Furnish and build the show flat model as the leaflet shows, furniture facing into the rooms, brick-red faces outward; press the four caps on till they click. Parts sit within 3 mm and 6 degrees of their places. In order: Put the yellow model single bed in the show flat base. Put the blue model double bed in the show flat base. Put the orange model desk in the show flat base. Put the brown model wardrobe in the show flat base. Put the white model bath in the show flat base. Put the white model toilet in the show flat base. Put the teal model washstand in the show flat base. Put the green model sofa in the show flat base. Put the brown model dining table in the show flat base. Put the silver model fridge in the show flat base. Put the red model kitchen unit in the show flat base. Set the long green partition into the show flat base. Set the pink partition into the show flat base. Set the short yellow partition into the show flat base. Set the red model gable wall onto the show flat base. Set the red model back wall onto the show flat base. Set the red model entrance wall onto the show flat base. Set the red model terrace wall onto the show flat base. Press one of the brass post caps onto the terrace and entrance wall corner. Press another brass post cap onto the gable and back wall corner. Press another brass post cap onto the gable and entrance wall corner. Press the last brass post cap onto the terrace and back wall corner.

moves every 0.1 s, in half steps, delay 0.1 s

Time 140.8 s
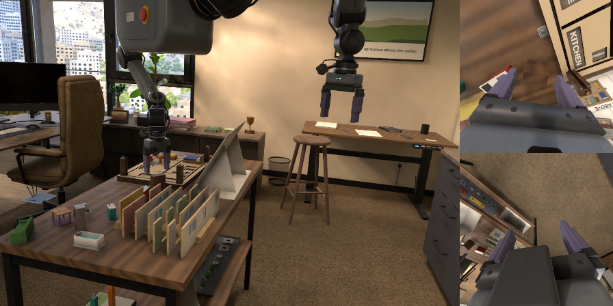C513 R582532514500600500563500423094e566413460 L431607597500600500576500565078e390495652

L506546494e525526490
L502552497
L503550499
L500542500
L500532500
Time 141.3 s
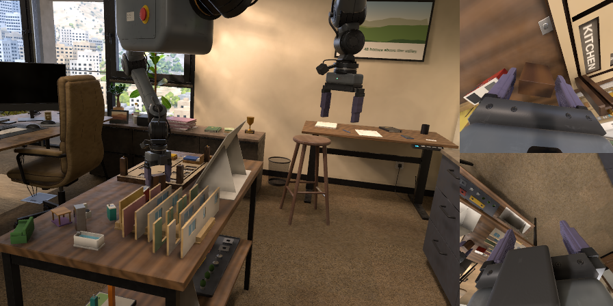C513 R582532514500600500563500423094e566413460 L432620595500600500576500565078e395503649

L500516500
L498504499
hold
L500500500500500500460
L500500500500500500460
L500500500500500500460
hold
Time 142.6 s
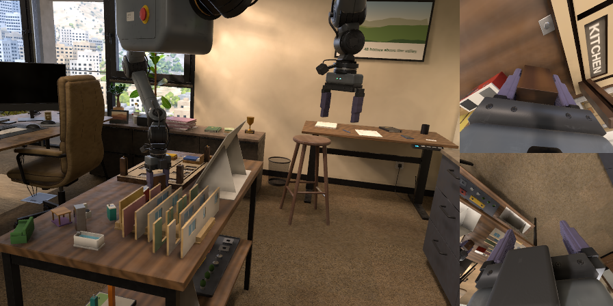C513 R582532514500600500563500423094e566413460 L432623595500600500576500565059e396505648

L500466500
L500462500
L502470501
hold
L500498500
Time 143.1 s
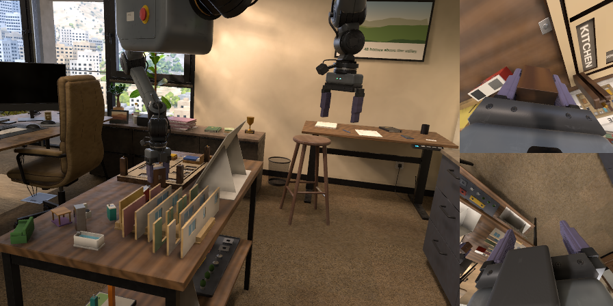C513 R582532514500600500563500423094e566413460 L432616595500600500576500565059e394501650

hold
hold
L500482500
L501462503500498500500
L504440512500492500500
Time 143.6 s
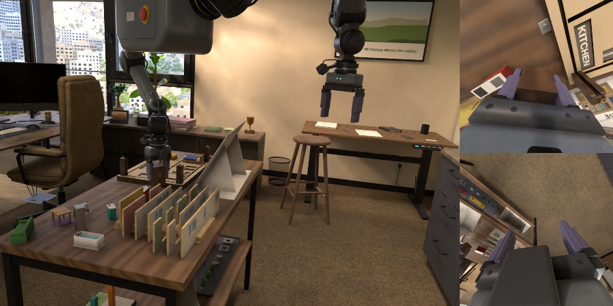C513 R582532514500600500563500423094e566413460 L432613595500600500576500565059e393500650

L508428521500482500500
L513436539500468500500e484456521
L518454554499458502500
L522478566499448502500
L522498570500442500500
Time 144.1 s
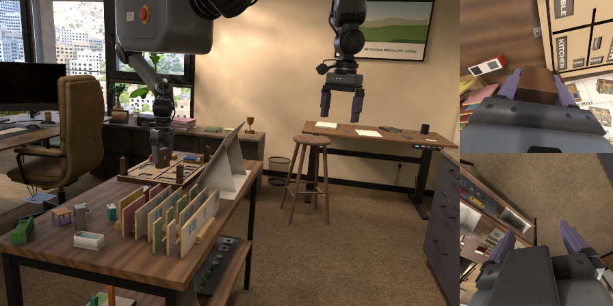C513 R582532514500600500563500423094e566413460 L436597605500600500555500583059e388490655

L523508572500442500500
L523512572500442500500
L525512573500442500500
L525510573500442500500
L524510574500442500500
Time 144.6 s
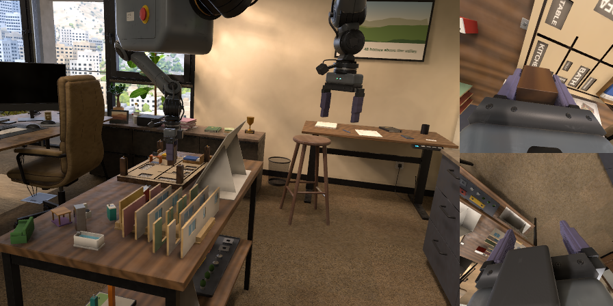C513 R582532514500600500563500423094e566413460 L442600625500600500502500600059e387486656

L523512572500440500500
L523512572500440500500
L525510573502442501500e517502506
L525510573502442501500e519502507
L525510573501442498500
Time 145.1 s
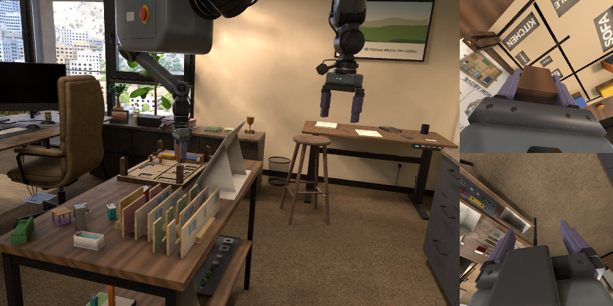C513 R582532514500600500563500423094e566413460 L449603645500600500448500585059e390486657

L523510572500442500500
L523510572500442500500
L524510570500442500500
L519512567500446500500
L517520556503456499500
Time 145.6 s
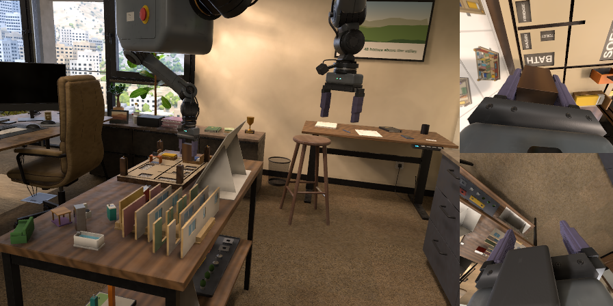C513 R582532514500600500563500423094e566413460 L455606665500600499411500545059e396490658

L514530542502468501500
L509534523500482500500
L504530509501492498500
L499520502
hold
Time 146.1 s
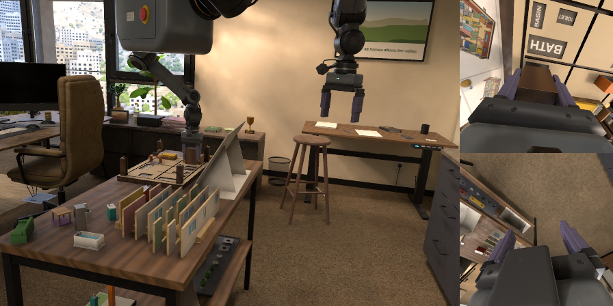C513 R582532514500600500563500423094e566413460 L458614672500600500403500525059e403496656

hold
L500500500
hold
L500500500
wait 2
L500506500
L499512497
L499514497
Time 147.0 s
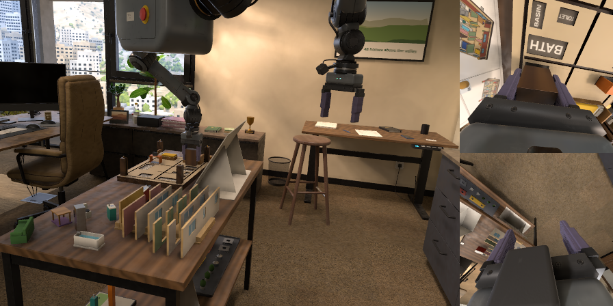C513 R582532514500600500563500423094e566413460 L458615673500600501403500525059e403496656

L500512500
L500510500
L500508500
L500506500
hold
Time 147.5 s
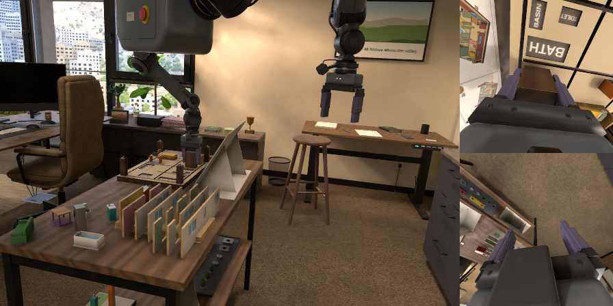C513 R582532514500600500563500423094e566413460 L458618672500600500403500525059e405498655

hold
L502502501500500500510
L500502500500500500509
hold
hold
L500496500
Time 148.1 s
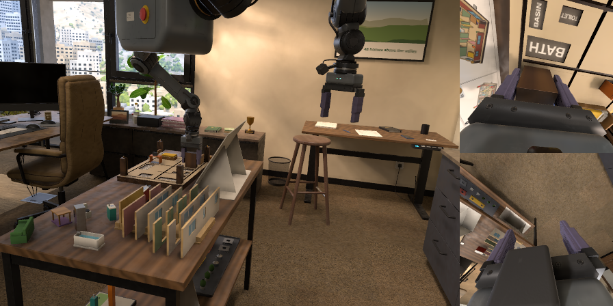C513 R582532514500600500563500423094e566413460 L457619672500600500403500525069e405499655

L502482501e496486510
L502464501
L499438502
L497420498499500502525
L494422494
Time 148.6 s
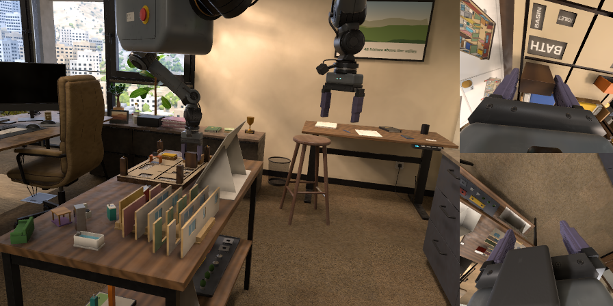C513 R582532514500600500563500423094e566413460 L458611672500600501403500525068e402494657

L487438483
L469464459
L454486438
L441500420
L437502413
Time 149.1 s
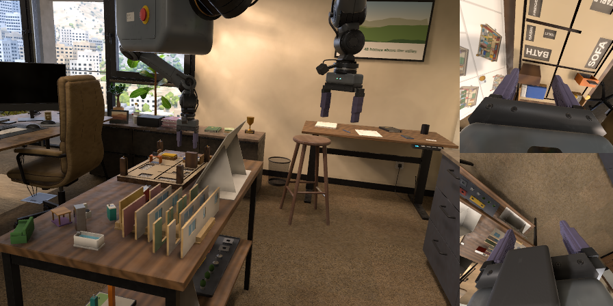C513 R582532514500600500563500423094e566413460 L451597664500600501403500525068e391485658

L433504411
L432504412500498500500e459472490
L433504411e461474490
L435502412e466476490
L433502411498500499500
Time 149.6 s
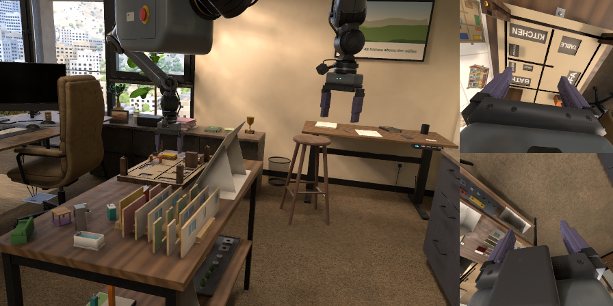C513 R582532514500600500563500423094e566413460 L434598640500600501403500524093e378478655

L434502413
L433504411
L433504411
L433502411500498500500
L433502411
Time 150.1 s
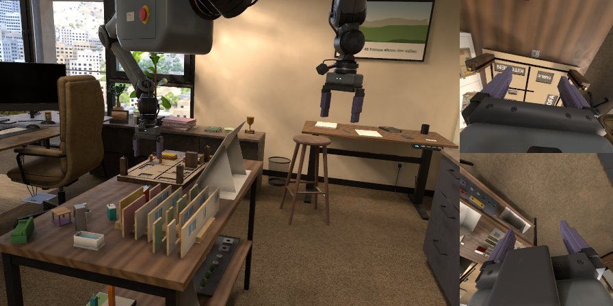C513 R582532514500600500563500423094e566413460 L415598615500600500403500524093e371475651

L436504410
L440504408
L451502405
L464502399
L482504394e497580448
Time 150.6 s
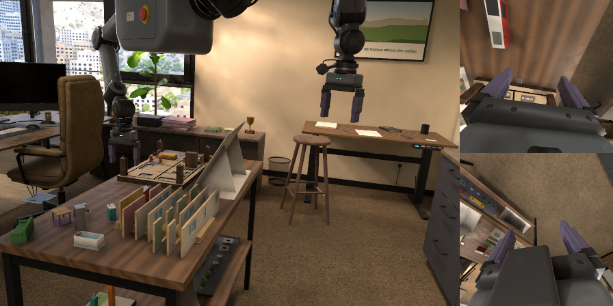C513 R582532514500600500563500423094e566413460 L399599590500600500403500523093e366481645

L494504390e503590438
L505504392501498498500
L508502389
L510502390
L510504390e514578395
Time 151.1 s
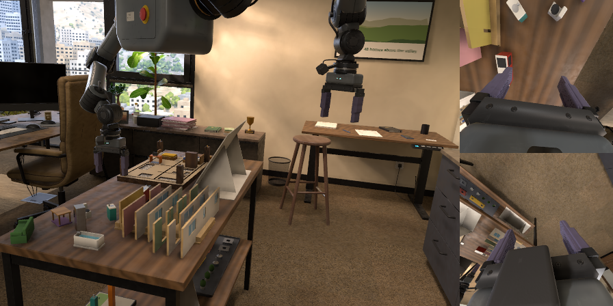C513 R582532514500600500563500423094e566413460 L397600559500600500403501522093e366504626

L510504390502498501500e516566389
L512502392e498542376
L510502390e480516367
L508502389e475496364
L510502390e478484366
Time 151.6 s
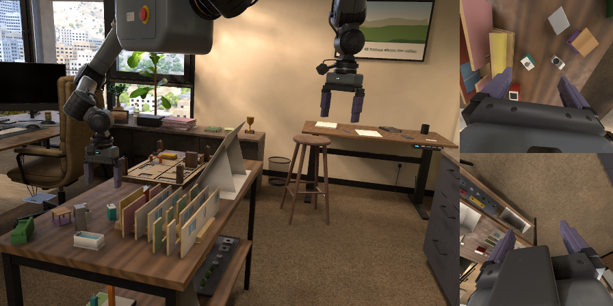C513 R582532514500600500563500423094e566413460 L400601529500600500402500521093e366518594

L510502390e484474367
L509502392500498500500e496468372
L507504391e514474388
L509516397e534490405
L509530407e546498420
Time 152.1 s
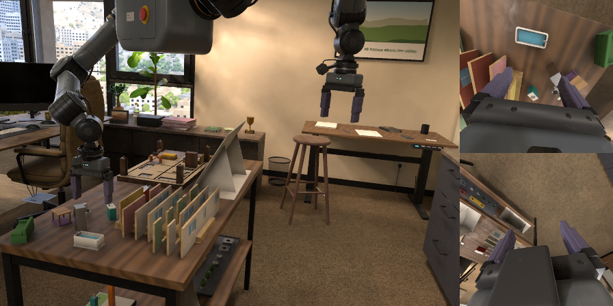C513 R582532514500600500563500423094e566413460 L402602499500600500402500521093e364512558

L506550430e546504442
L504564455e543508461
L503558481e533510481
L502540494
L499520502
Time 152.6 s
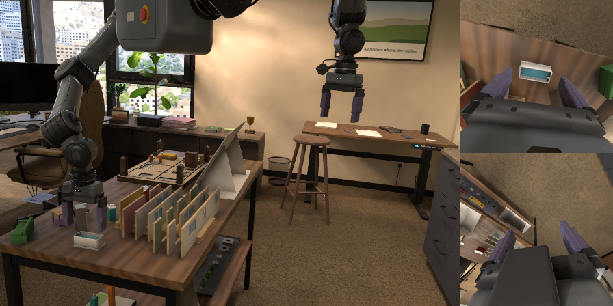C513 R582532514500600500563500423094e566413460 L404615482500600501402500521093e377513543

L499506502
hold
hold
hold
L502510508
L503520514
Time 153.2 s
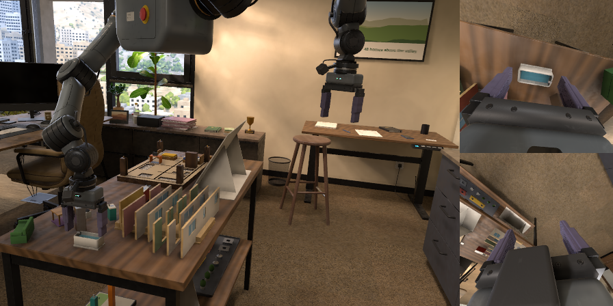C513 R582532514500600500563500423094e566413460 L404617482500600500402500521093e378513543

L502532515500502500500
L502538511
L501536506
L499526502
L500514500
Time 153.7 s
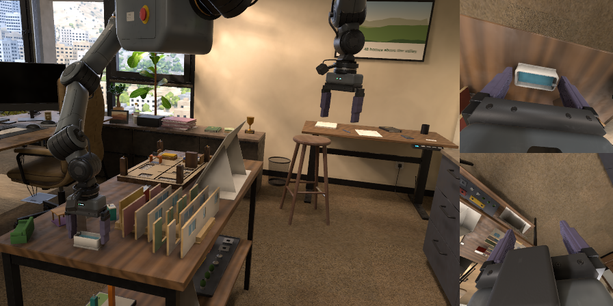C513 R582532514500600500563500423094e566413460 L404626485500600500402500521093e380516544

hold
hold
L500500500500500500460
L499500502500500500460
L500500500500500500460
hold
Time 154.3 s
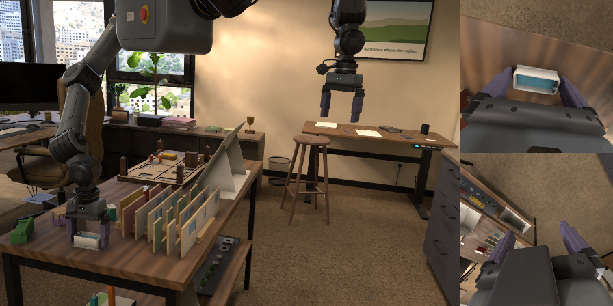C513 R582532514500600500563500423094e566413460 L404627485500600500402500521089e381516543

L500500500500500500460
L500500500500500500490
L500496500500500500490
L500484500500500500490
L500472500
L500466500
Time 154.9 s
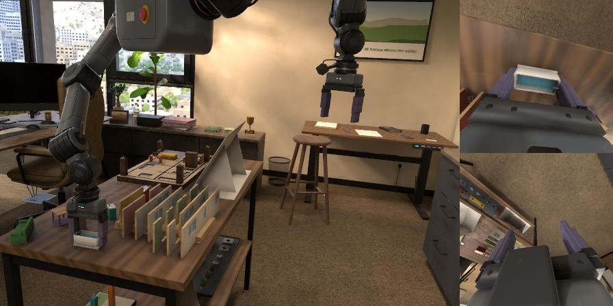C513 R583532514500600500563500423094e566413460 L405626485500600500402500521079e380516544

L500466500e484498511
L498478499
hold
L501498498
hold
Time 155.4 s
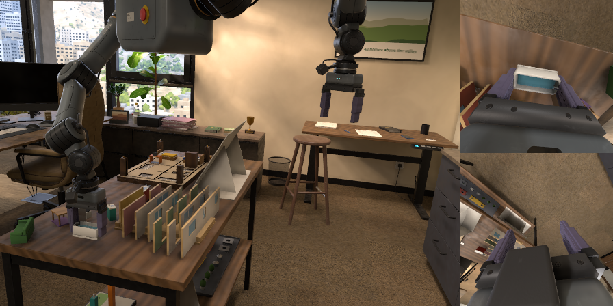C513 R582532514500600500563500423094e566413460 L404619485500600500402500521079e377515545

hold
hold
L500484500
L500466504500502500500
L497446517500508500500
L496438533500516500500
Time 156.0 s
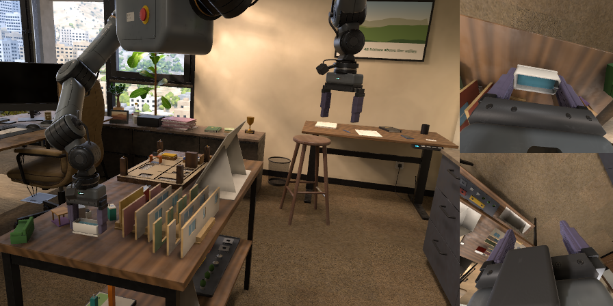C513 R582532514500600500563500423094e566413460 L404616485500600500402500522079e375514546

L491446558501526498500
L489462581503538499500e469512580
L487482599502544501500
L489500604500548500500
L488506606500550500500
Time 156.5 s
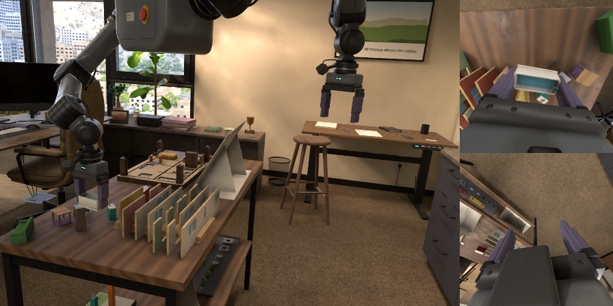C513 R582532514500600500563500423094e566413460 L402603502500600500412500548079e366515564

L488506606501550498500e488504608
L488506606501548498500e493498612
L487506607502548501500
L486506605500548500500
L487506603500548500500
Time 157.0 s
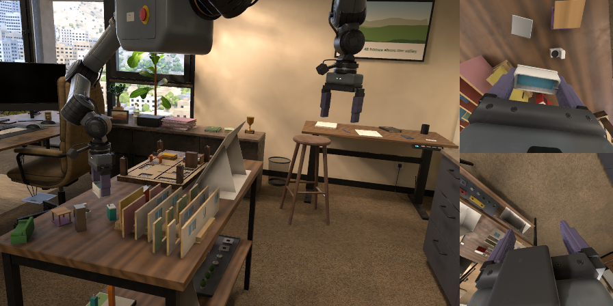C513 R582532514500600500563500423094e566413460 L398605532500600500444500583079e362514594

L486506605500548500500
L488506606500548500500
L488506606500548500500
L489506604500550500500
L494506603500550500500e515440585
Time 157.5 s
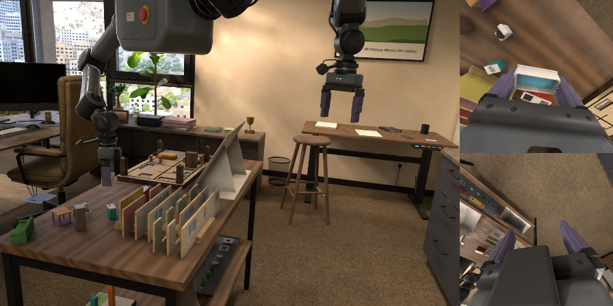C513 R582532514500600500563500423094e566413460 L395606560500600500487500599079e361503622

L503504604498550499500
L519504602499550502500
L532506599499552502500
L548506589500550500500
L557504586500548500500
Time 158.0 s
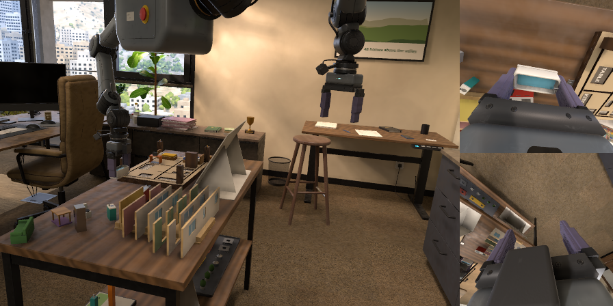C513 R582532514500600500563500423094e566413460 L398608588500600500536500593079e366487641

L563504584500548500500
L564506586500550500500
L564506583499550502500
L565504581499548502500
L564504583500548500500
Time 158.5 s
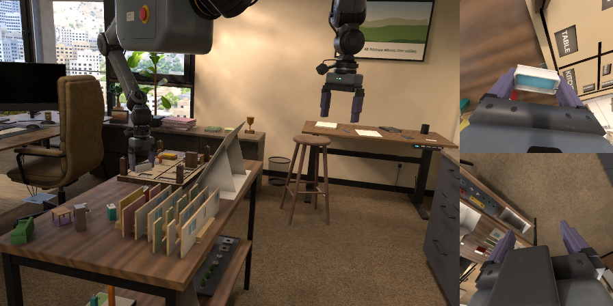C513 R582532514500600500563500423094e566413460 L413609610500600500571500570079e372484648

L564506583500548500500
L564506583500548500500
L564504583500548500500
L564504583500548500500e545514519
L565506584502548501500
